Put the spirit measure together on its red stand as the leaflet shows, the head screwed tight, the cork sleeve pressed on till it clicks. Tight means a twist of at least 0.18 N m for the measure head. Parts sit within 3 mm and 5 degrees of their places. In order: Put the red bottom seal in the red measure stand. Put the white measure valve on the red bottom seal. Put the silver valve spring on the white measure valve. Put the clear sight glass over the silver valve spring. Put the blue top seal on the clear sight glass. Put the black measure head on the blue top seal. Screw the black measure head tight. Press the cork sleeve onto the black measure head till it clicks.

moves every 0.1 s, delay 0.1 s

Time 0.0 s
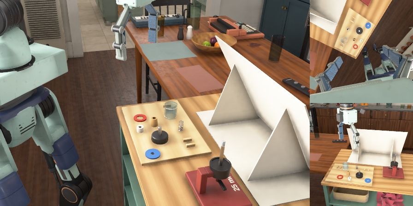C530 R488572448501600500450500413138e409467469

hold
B501498500
B505493500
B510485500
B515478500
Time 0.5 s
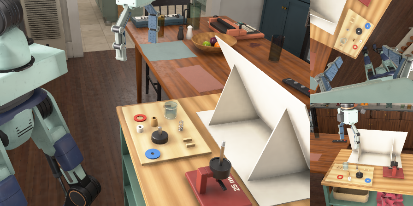C530 R488572443501600499450500413138e409467465

B518473500
B520469500
B521468500
B521468500
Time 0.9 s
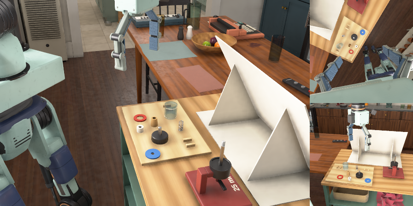C530 R489572429501600500450500413138e410467450

B520470500
B518473500
B514479500
B510485500
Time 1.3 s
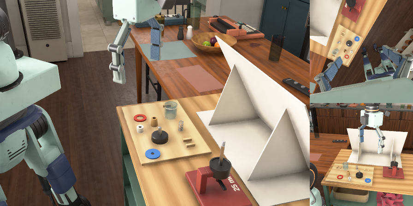C530 R490572413500600500450500413138e411467435

B505492500
hold
hold
hold
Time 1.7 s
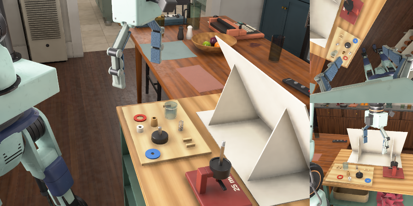C530 R490572412501600500450500413138e411467433

hold
hold
R505498502500508500500
R511496504500516500500
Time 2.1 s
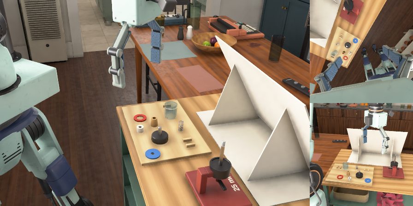C530 R491571413501600500443500418138e412467433

R518494506499523499500
R522492507499528499500
R526491509499531499500
R529492510499530499500
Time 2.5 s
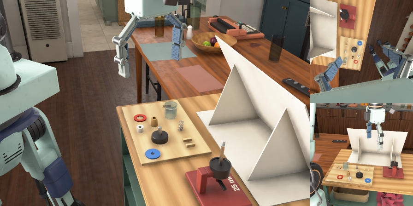C530 R500568416501600498417500444138e418469434

R531493510499530499500
R531494510499530499500
R531494511499531500500
R531495510499530500500
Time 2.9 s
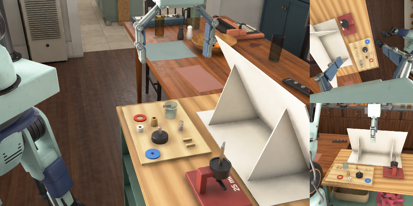C530 R513565420500600496401499487138e429473436

R531496510498530499500
R531497511498530499500
R531497511499530500500
R532498510499530500500
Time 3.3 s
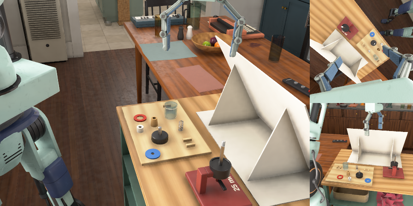C530 R527563425497600494406499533138e442481440

R532499511499530500500
R531499511499530500500
R528499509499530500500
R524500508499529500500
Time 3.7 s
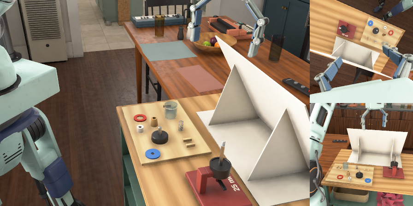C530 R542562430494600495435500576138e457493442

R518500506499522500500
R512500504500514500500
R506500502500507500500
hold
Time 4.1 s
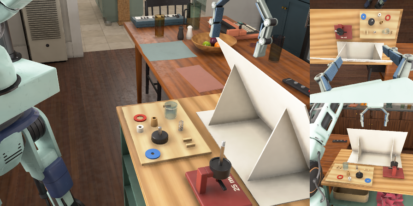C530 R546563432492600496450500587138e464502442

hold
hold
R492503505500496499460
R482507511501491499460
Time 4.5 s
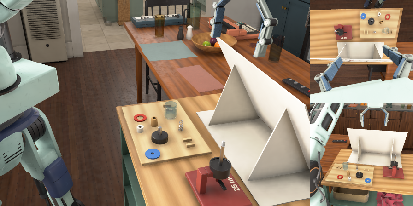C530 R544564433493600495447500585135e462499443

R469511517501486499460
R462516520501483499460
R460520522501483499460
R461522522501483499460
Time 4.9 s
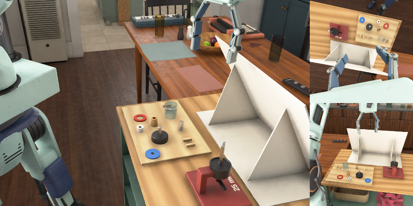C530 R528571442496600496427500569082e446484448

R460524522501482500466
R461525522501482500500
R463527521501483500500
R464529520501483500500
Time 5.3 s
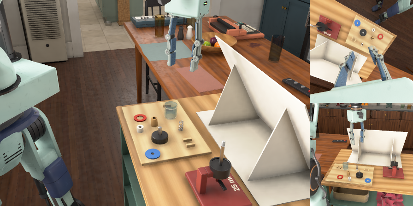C530 R511583451499600496412501547055e434476449

R465531519501483500500
R466532519502483500500
R468534518502483500500
R469536517502482500500
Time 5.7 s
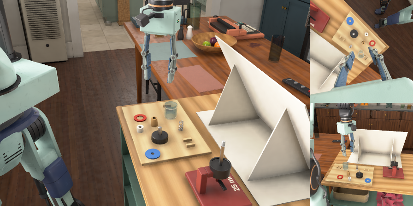C530 R498596458500600498403501525055e428473449

R473538515502482500500
R477538513501484500500
R483532509501488500500
R489523506501491500500
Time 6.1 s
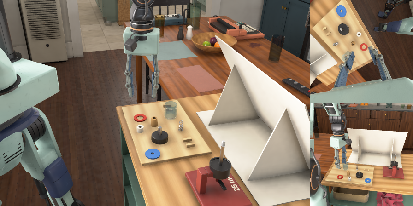C530 R488612464501600499400501501055e431475451

R495512502
hold
hold
hold
hold
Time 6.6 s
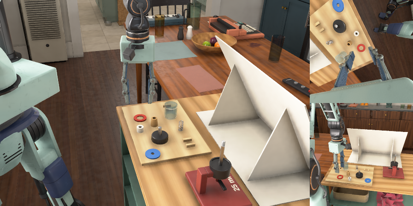C530 R487615465500600500400500498055e433476452

R501508503
R502518504
R501527503
R501530502
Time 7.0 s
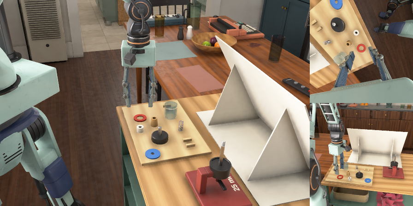C530 R487622466500600500400500498055e438480454

R500525500
R500519500
R500512500
R500508500
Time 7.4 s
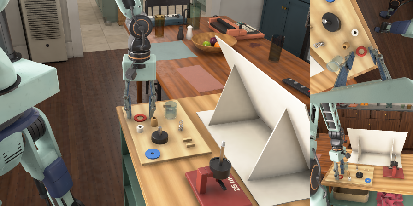C530 R487631466500600500400500498055e444484456

hold
R499503500
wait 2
R500501500500500501490
R500500500500500501490
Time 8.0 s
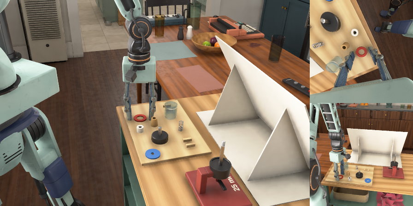C530 R487631466500600500400500498055e445485456

R499499500500500500480
R498500500
hold
R501499500
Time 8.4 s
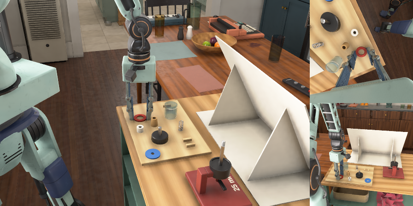C530 R487631466500600500400500498040e445484456

R501492500500500500493
R500483500500500500504
R499474500
R500470499
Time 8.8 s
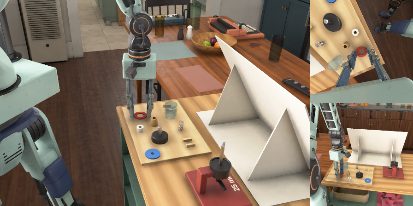C530 R487624466500600500400500498040e440481454

R500474499
R500482500
R500491501
hold
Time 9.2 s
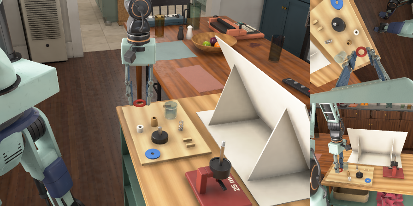C530 R487616466500600500400500498040e434477452

R500500500
hold
R501499498500499500500
R506492492500494500500
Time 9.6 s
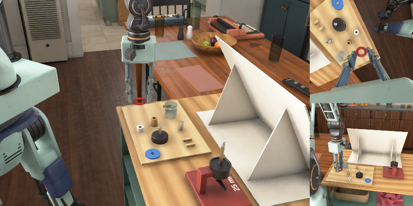C530 R487615465500600500400500496040e434477452

R511484483500490500500
R517478472500485500500
R523475464500482500500
R526476459500480501500
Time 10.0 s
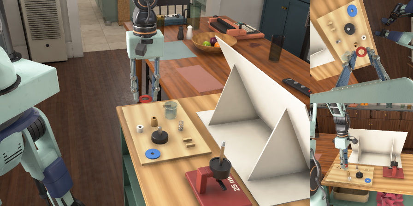C530 R494606455500600500403500476040e432475445

R527478457500480500500
R527480458500481500500
R528480456500480500500
R528483455500480500500
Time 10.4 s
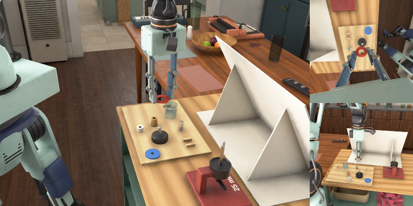C530 R508596433500600501417500444040e435476437

R529485454500480499500
R528487455499480499500
R528489455499480499500
R529492455500480500500
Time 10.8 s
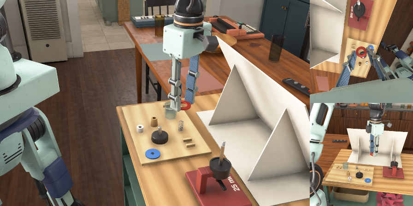C530 R520590413500600500438500422040e442480428

R530495454500480500500
R529499454500480499500
R528503456500481499500
R522506464499485499500
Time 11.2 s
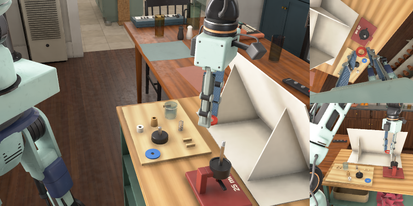C530 R532590395499600501460500408040e452491416

R515508476499491499500
R508504488499495499500
hold
hold
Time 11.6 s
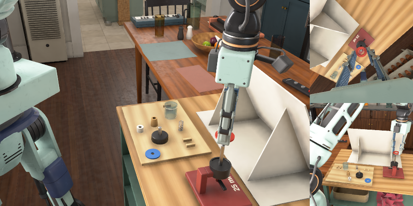C530 R536592388500600500469500405040e455496413

R500500501
R501502500
R501511500
R500521501
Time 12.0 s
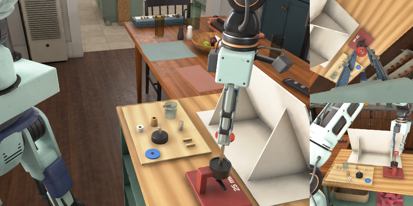C530 R536594389500600500469500405040e456497413

R500529501
R500533500500500499500
R500530500
R500522500
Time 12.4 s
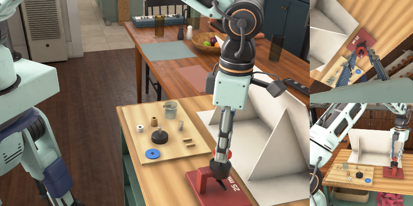C530 R536607389500600500469500405040e459501411

R500512501
hold
R500499500
hold
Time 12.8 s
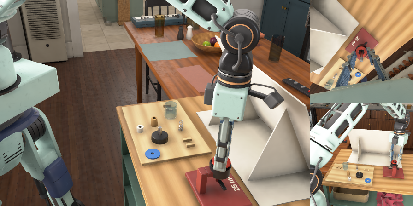C530 R536610389500600500469500405040e460502411

hold
R500501500
R499502500
R499504500
R500504500
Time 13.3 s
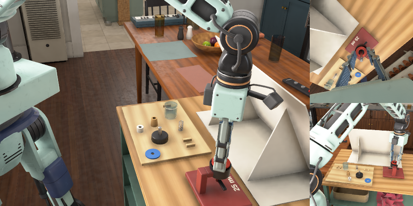C530 R536611389500600500469500405040e460502411

R500503500
hold
hold
R500502500500500500515
R500502500500500500512
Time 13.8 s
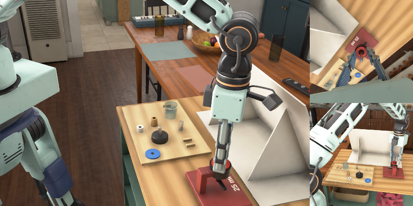C530 R536611389501600500469500405042e460502411

hold
hold
hold
hold
hold
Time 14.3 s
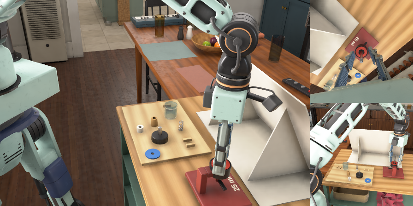C530 R536612389500600500469500405052e460502411

hold
R500488500500499500500
R500474500500498500500
R500460500500497500500
R498455502501496501500
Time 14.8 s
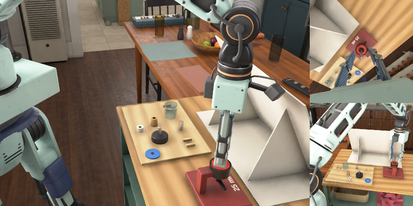C530 R536599389501600500472500404052e457498412

R492460510501496500500
R484473520500496500500
R475486531500496501500
R469496539500496501500
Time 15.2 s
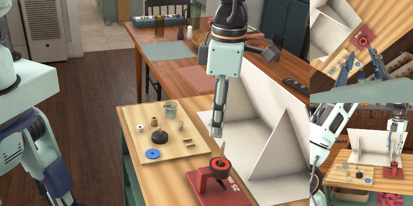C530 R529589397500600500477500403052e448488417

R467504542500497500500
R466508543500496500500
R466511542500496501500
R467514541500496501500
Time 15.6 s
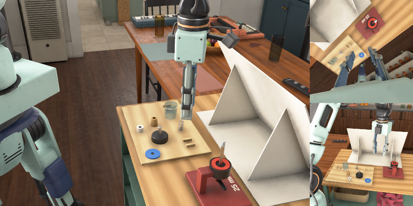C530 R514592416501600500483500401052e437478425

R468516540500496501500
R468519540501496501500
R469522538501496501500
R470526537500496501500
